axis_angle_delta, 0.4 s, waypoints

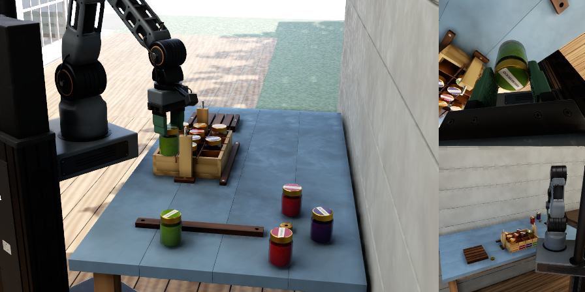R 76 -368 1015, -1 0 -100, -100 -6 1, 47. Base. Camera -872 -1470 1492, 67 65 -34, 70 -72 1

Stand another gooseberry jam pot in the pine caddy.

position: 14.0 4.4 4.3; rotation: 0.04 -0.06 -1.00 6.6; gripper: 3.9
base: 0.0 0.0 0.0
